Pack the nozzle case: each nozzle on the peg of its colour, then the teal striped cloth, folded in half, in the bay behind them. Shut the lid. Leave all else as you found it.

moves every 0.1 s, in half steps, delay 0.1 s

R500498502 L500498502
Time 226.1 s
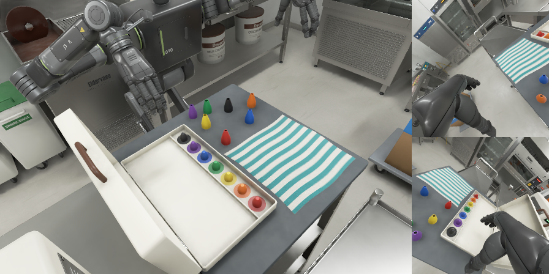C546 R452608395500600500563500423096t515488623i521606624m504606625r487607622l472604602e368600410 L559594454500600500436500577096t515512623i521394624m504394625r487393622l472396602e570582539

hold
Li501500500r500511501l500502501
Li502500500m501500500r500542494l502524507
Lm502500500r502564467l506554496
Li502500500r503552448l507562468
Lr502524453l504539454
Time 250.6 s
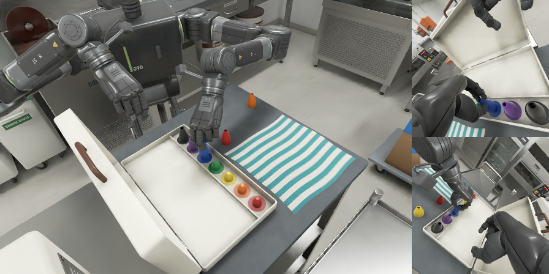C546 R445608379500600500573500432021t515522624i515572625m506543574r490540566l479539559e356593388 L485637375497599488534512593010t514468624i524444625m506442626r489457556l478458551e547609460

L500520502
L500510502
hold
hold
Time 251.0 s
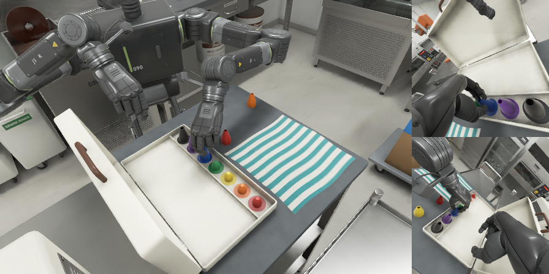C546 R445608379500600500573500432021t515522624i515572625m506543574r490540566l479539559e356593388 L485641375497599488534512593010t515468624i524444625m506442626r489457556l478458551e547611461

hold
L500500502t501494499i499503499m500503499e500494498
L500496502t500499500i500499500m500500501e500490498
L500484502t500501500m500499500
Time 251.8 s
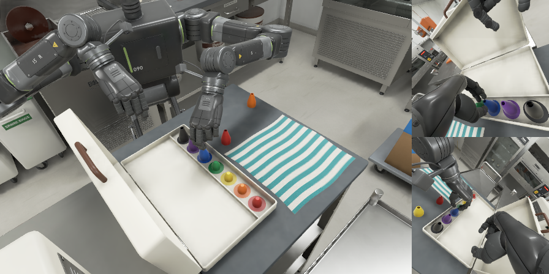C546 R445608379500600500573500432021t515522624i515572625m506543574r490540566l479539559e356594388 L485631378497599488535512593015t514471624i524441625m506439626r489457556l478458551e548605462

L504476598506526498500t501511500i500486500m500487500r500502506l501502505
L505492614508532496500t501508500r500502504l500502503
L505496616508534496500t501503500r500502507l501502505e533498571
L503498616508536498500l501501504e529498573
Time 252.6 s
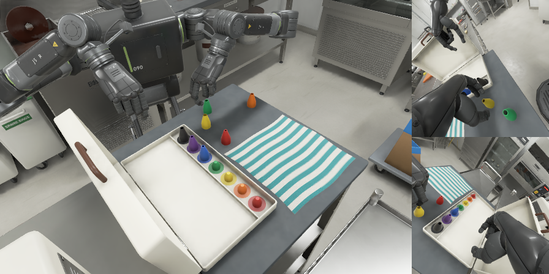C546 R445608379500600500573500432021t515522624i515572625m506543574r490540566l479539559e356594388 L488629423500600498572501569038t515479625i524427625m506426626r490460566l479461559e560606490

L500542544506516500500
L499532518
hold
hold
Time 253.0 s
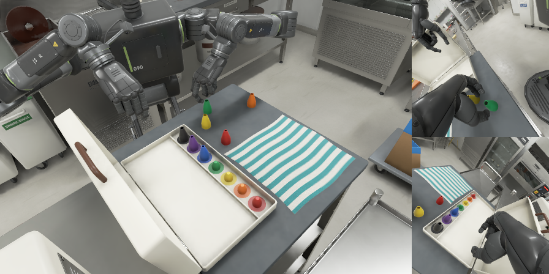C546 R445608379500600500573500432021t515522624i515572625m506543574r490540566l479539559e356594388 L488635429500600501577500564038t515479625i524427625m506426626r490460566l478461559e561609494

hold
L498514504t500497500i499503500m500503500
L498532504t500495500i499505500m500506500
L498538502t500495500
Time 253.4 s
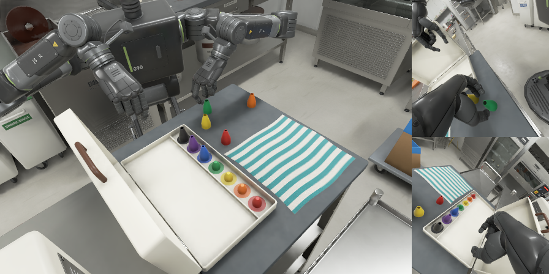C546 R445608379500600500573500432021t515522624i515572625m506543574r490540566l479539559e356594388 L488640430500600501577499564031t515476625i523431625m506430626r490460566l478461559e561610495

L498530502t500495500i500505500m500506500
L498516502t500496500i500505500m500506500
Lt499496500i500505500m500506500
Lt499495500i500505500m500506500
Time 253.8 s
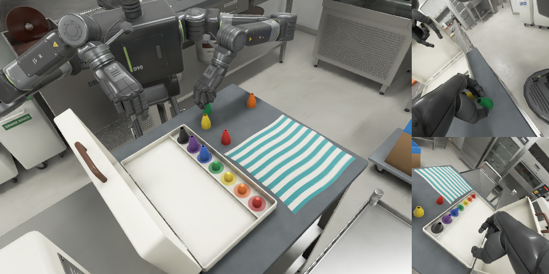C546 R445608379500600500573500432021t515522624i515572625m506543574r490540566l479539559e356594388 L488643430500600501577499564021t515472625i523436625m506437626r490460566l478461559e561612496

Lt500495500i500505500m500506500
Lt500498500i500505500m500501499
Lt500501500i500505500
Lt500494498i500501499m500504498
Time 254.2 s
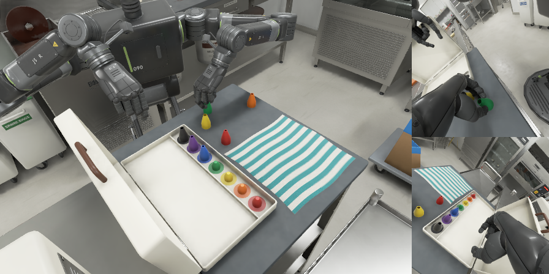C546 R445608379500600500573500432021t515522624i515572625m506543574r490540566l479539559e356594388 L488643430500600501577500564016t515471625i524440626m506439625r490460566l478461559e561612496

Lt501489497i499502498m500506498r500499498l501499498
Lt501492498i500500499m500504499r500500497
Lt501492498i499502499m500504499l501500497
L498496502t501491498i500504499m500506498r500500497l500500498
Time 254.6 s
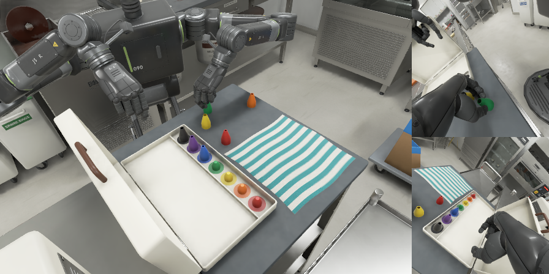C546 R445608379500600500573500432021t515522624i515572625m506543574r490540566l479539559e356594388 L488643430500600501577500564015t515469624i524439625m506439625r490460564l479460557e561612496

L498478502i499504499r500500497l500500498
L498456500t500491498l500500498e500480490
L500430494r500500497l501499498e497468480
L501416484500498500500e492464466
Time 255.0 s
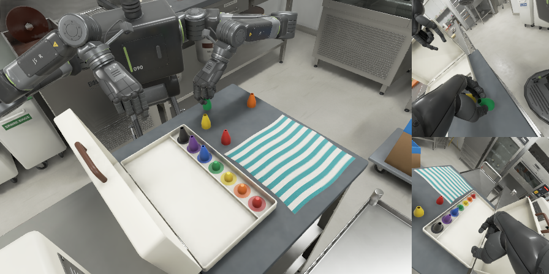C546 R445608379500600500573500432021t515522624i515572625m506543574r490540566l479539559e356594388 L488635429500600501577500564014t516469625i523440625m506440626r490460561l479460555e561608494

L504426452500490500500r500499497l500499498e490468450
L506450420500480500500
L507476398500474498500
L509492391500474498500t500490497m500507497r500499498l500499498
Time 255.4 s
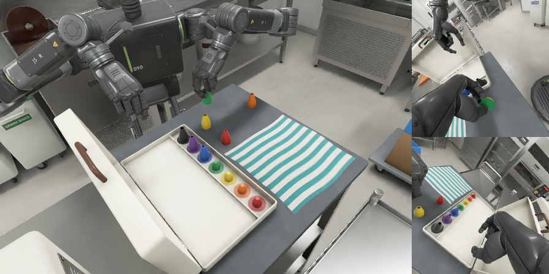C546 R445608379500600500573500432021t515522624i515572625m506543574r490540566l479539559e357594388 L489623414500600501568499573014t516469625i523440625m506440626r490459558l478459553e558603482

L509498391498474500500t500489497i499505499
L509500391498472500500t500488497
L509500389498472498500m500508497r500499499e465488434
L511500389498474498500r500498499e461486434
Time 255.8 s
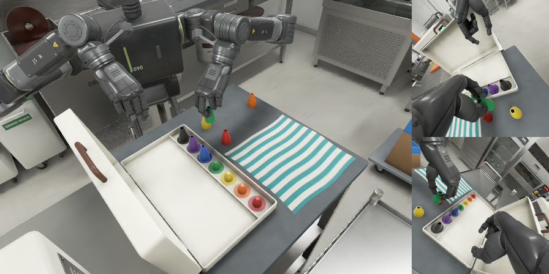C546 R445608379500600500573500432021t515522624i515572625m506543574r490540566l479539559e356593388 L491623390500600501553499585014t515468625i523440626m506440626r490458556l478458551e551601467

L509498393496474498500e459488438
L509500399496476498500e457492440
L508498418498480500500e462494452
L507500442498484500500e470494465
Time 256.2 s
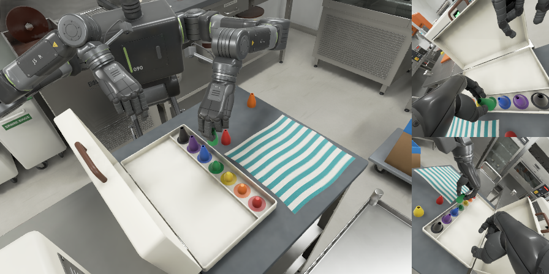C546 R445608379500600500573500432021t515522624i515572625m506543574r490540566l479539559e356594388 L493624370500600501539499592014t515468625i523440626m507440626r490457556l478458551e542599455

L505498468
hold
hold
hold
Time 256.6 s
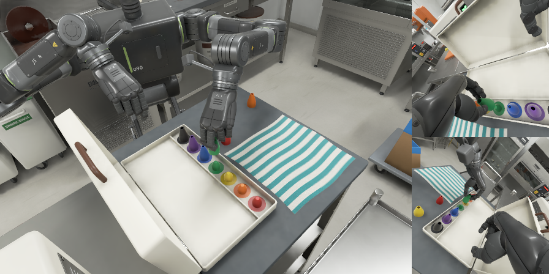C546 R445608379500600500573500432021t515522624i515572625m506543574r490540566l479539559e356594388 L494623365500600500535500594014t515468625i523440626m507440626r490457556l478458551e540598453

L500520502494500498500
L500540502490500498500
L500554504492500498500
L502554504494500500500
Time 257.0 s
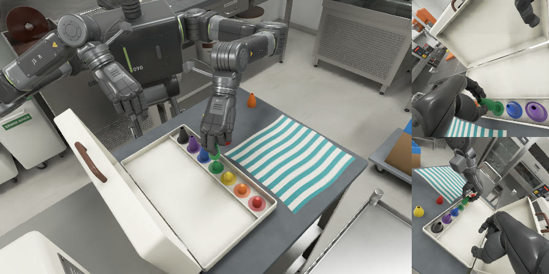C546 R445608379500600500573500432021t515522624i515572625m506543574r490540566l479539559e356594388 L494632365501600495535504594014t515468625i523440626m507440626r490457556l478458551e542603454

L500550502
L500540502
L498528502m499509496
L500520502
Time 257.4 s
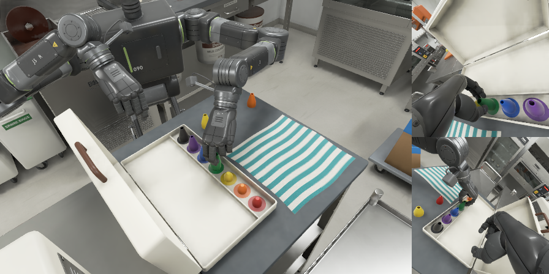C546 R445608379500600500573500432021t515522624i515572625m506543574r490540566l479539559e356594388 L494640365501600494535505594014t515468625i523440626m507440626r490457556l478458551e544608456

L500510502
hold
hold
L500500502
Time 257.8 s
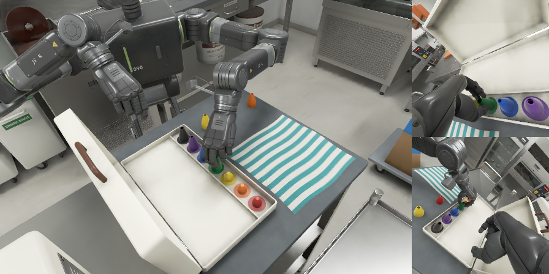C546 R445608379500600500573500432021t515522624i515572625m506543574r490540566l479539559e356594388 L494641365501600494535506593013t515468625i523440626m506440626r490457556l478458551e544608456

Lt499492498i500503499m500506497
L500498502t500497499i500501499m500502499
L500494502t500501500i500499500m500499500
L500484502t500501500i500499500m500499500
L498472504t500502500i500498500m500498500
L496450508t500502500i500497500m500497500e500470502
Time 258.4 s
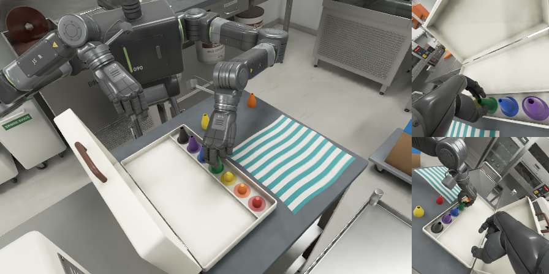C546 R445608379500600500573500432021t515522624i515572625m506543574r490540566l479539559e356594388 L494639365500600494535505594017t515470625i524438626m506439626r490457556l478458551e544607456

L497434518t500505500i500494500m500493500r500501501l500501501
L492444548t500510500i500490500m500489500r500501502
L488466581504500500500t500508500i500491500m500490500r500502506l501502505
L484484599r500501504l501501504
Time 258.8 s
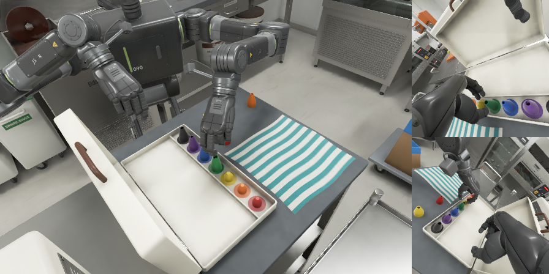C546 R445608379500600500573500432021t515522624i515572625m506543574r490540566l479539559e356594388 L493629372501600494535505593032t515477625i524430625m506430626r490458557l478459552e547602460

L485492605504498500500r500503504l500500504
L483498607506498500500r500501505l500501504e530492555
L483500605506500502500e526492553
L482506599506500502500l501501503e524498551
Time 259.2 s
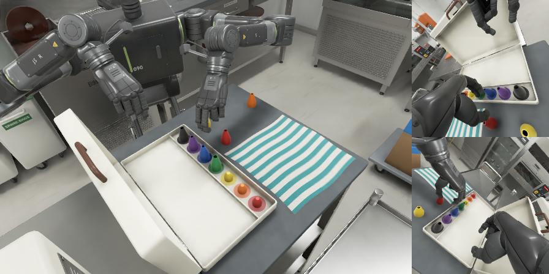C546 R445608379500600500573500432021t515522624i515572625m506543574r490540566l479539559e356594388 L489628394501600497534503594039t515480625i524427625m506426626r490460564l478461558e553600472

L484514593506500500500r500500502
L489526567
L492538538
L497528514
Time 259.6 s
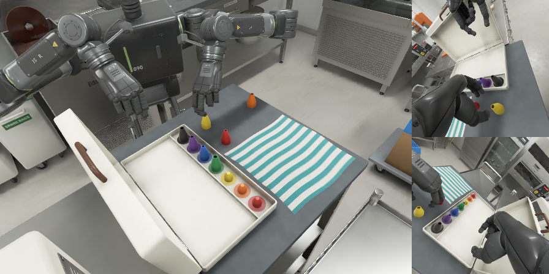C546 R445608379500600500573500432021t515522624i515572625m506543574r490540566l479539559e356594388 L487632410501600499534501594039t515480625i524427625m506426626r490460566l479461560e557603479

L498510504
hold
hold
L498516502t500496500i500503500m500504500
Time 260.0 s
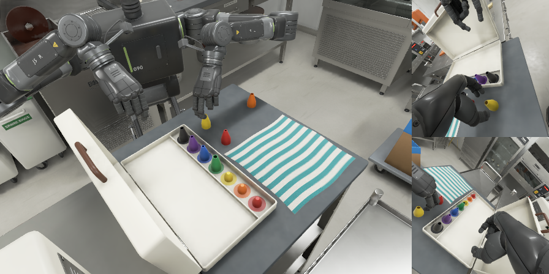C546 R445608379500600500573500432021t515522624i515572625m506543574r490540566l479539559e356594388 L487635411501600500534500594039t515480625i524427625m506426626r490460566l479461560e557603480

L498534500t500494500i500505500m500506500
L498538500t500494500i500505500m500506500
L498532502t500494500i500505500m500506500
L498518502t500495500i500505500m500506500
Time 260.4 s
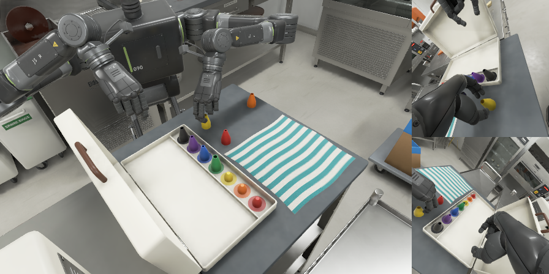C546 R445608379500600500573500432021t515522624i515572625m506543574r490540566l479539559e356594388 L487641411501600500534500594028t515475625i524431625m506432626r490460566l479461560e557607480

Lt500495500i500505500m500506500
Lt500495500i500506500m500506500
Lt499495500i500506500m500506500
Lt499499500i500506500m500502499
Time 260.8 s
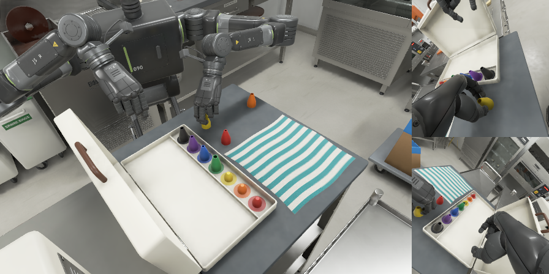C546 R445608379500600500573500432021t515522624i515572625m506543574r490540566l479539559e356594388 L486643411501600500534500594016t515469625i524439626m506439627r490460566l479461560e557607480

Li500506500
Lt500493498i499502499m500504498r500500499
Lt501488496i499503498m500505498r500500497l500500498
Lt501491497i499501498m500504499
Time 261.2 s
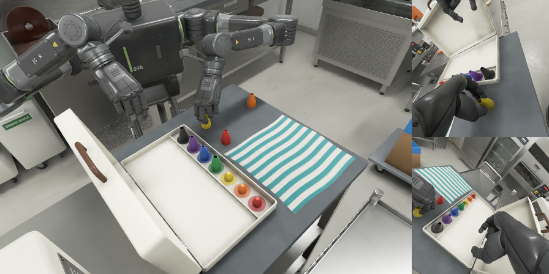C546 R445608379500600500573500432021t515522624i515572625m506543574r490540566l479539559e356594388 L486643411501600500534500594014t515469625i524440626m506440626r490460565l479461559e557607480

Lt501491498i499502499r500500497l501500497
L500496502t501490498i499504499m500506498r500500497
L500482502r500500497l501499497
L500462502r500500497
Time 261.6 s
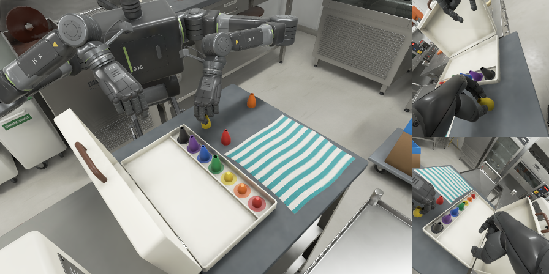C546 R445608379500600500573500432021t515522624i515572625m506543574r490540566l479539559e356594388 L487642411501600500534500594013t515468625i524440625m506439626r491460562l479461556e557607480

L498436498r500500497l500500498
L502422492l500500498e491458486
L508424466500498500500
L517440435r499499498l500499498
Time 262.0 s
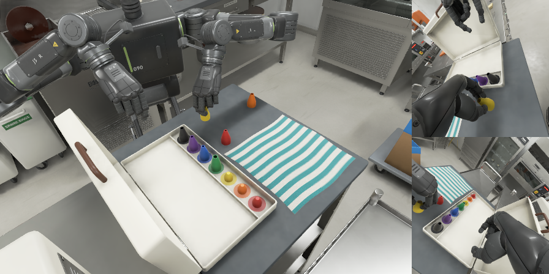C546 R445608379500600500573500432021t515522624i515572625m506543574r490540566l479539559e356593388 L487629409501600499534500594013t515468625i524440626m506439626r491460559l479461554e556600477

L524468415502496502500
L528488405
L528498403500496500500t502489497i499505498m500507497r500498499l500499499
L528498403498494500500t502488496i499506498m500508497e470494449
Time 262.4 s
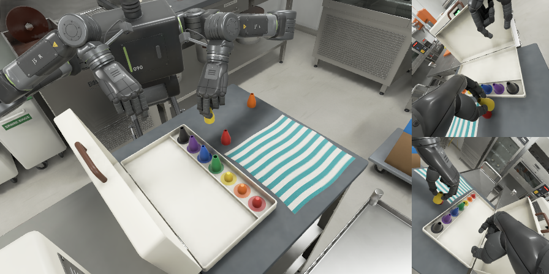C546 R445608379500600500573500432021t515522624i515572625m506543574r490540566l479539559e356594388 L492624390500600501532499595013t515468625i524440626m506439626r490460557l479460552e550599466

L528498403
L528498403498496498500r500499499l500499499
L528500407498496498500
L526500413498494500500
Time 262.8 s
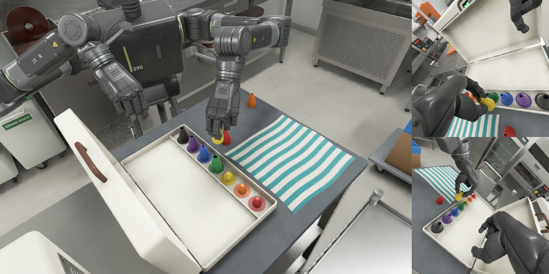C546 R445608379500600500573500432021t515522624i515572625m506543574r490540566l479539559e356593388 L498623370500600502529499596013t516467624i524440625m507440626r490458556l478458551e542598455

L521498429
L514498451
L507498476
Lt501490497i499505498m499507497
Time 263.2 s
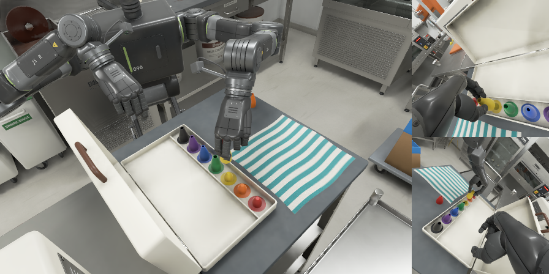C546 R445608379500600500573500432021t515522624i515572625m506543574r490540566l479539559e356593388 L502624356499600501527499596013t516467624i524440625m507440626r490458556l478458551e536598448

Lt501491498i499504499
Lm499506497
L500502502498498498500
L502518500496498498500
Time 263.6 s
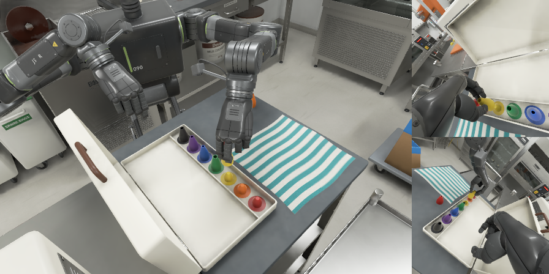C546 R445608379500600500573500432021t515522624i515572625m506543574r490540566l479539559e356593388 L502624355499600501527500596013t516468625i524440625m506440626r490458556l478458551e536598448

L504538500496500498500e510518508
L504552500496500498500e510524506
L500552502e508526506
L500548502498500500500e506526504
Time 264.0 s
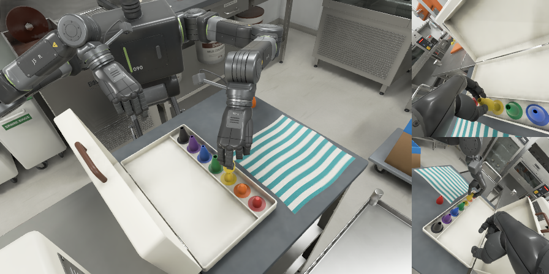C546 R445608379500600500573500432021t515522624i515572625m506543574r490540566l479539559e356593388 L502632355501600498526502596013t516468625i524440626m506440626r490458556l478458551e538603450

L500540502
L500530502
L500518502
hold
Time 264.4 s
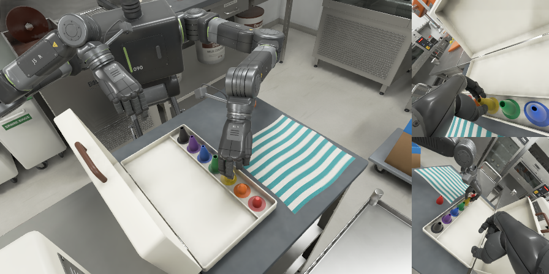C546 R445608379500600500573500432021t515522624i515572625m506543574r490540566l479539559e356594388 L503640355501600497526502596012t516467625i524440626m506440626r490458556l478458551e539607450

L498500502
Lt499491498m501504499l500500501
hold
Lt499493498i500504499m500503499
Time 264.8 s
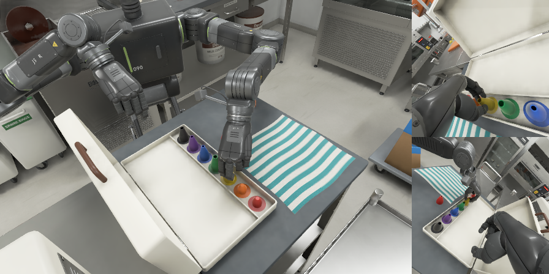C546 R445608379500600500573500432021t515522624i515572625m506543574r490540566l479539559e356594388 L503641355501600497526502596012t516468625i524440626m506440626r490458556l478458551e539607450

L500498502t500498499i500501499m499501499l500500499
L500494502t500501500i500499500m499500500l500500499
L500484502i499498500m500499500
L500470504t501502500i499498500m500498500
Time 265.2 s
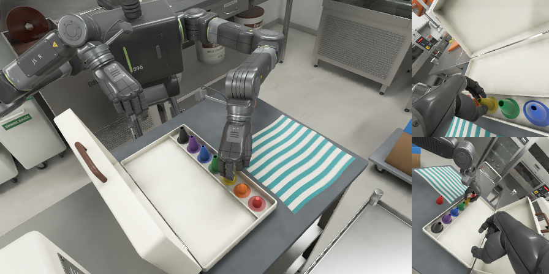C546 R445608379500600500573500432021t515522624i515572625m506543574r490540566l479539559e356594388 L503641355501600497526502596014t516469625i524439625m505440626r490457556l478458551e539606450

L500448510t500502500i500497500m500497500
L505432522t500505500i500494500m500494500r500501502l501500501
L514444553t500509500i500490500m500489500r500503503l501501502
L526468585t499509500i500491500m501490500r500502506l501502505e551488564
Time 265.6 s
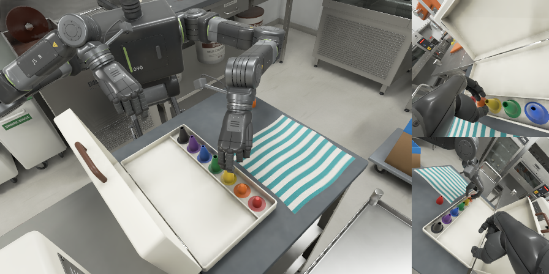C546 R445608379500600500573500432021t515522624i515572625m506543574r490540566l479539559e356593388 L504629360501600497526503596026t516474625i524433625m505433626r490459557l478458551e542602454

L533488603r500501504l501502506e560496581
L533496609502500502500r500500503
L531500607r500500502l500500503
L531498605504500500500r500500502l500500502
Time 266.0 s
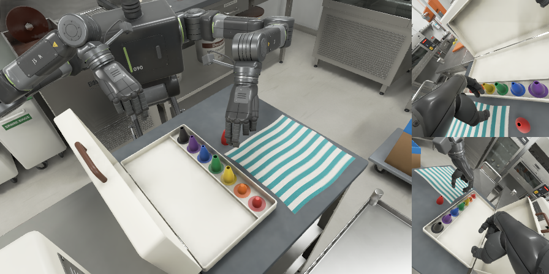C546 R445608379500600500573500432021t515522624i515572625m506543574r490540566l479539559e356594388 L510628379500600497526503596038t515480625i524427625m506427626r490460562l479460557e554602472

L531500607r500500502
L529500607r500500502
L531500607r500500502l500501501
L531498605504502502500r500500502
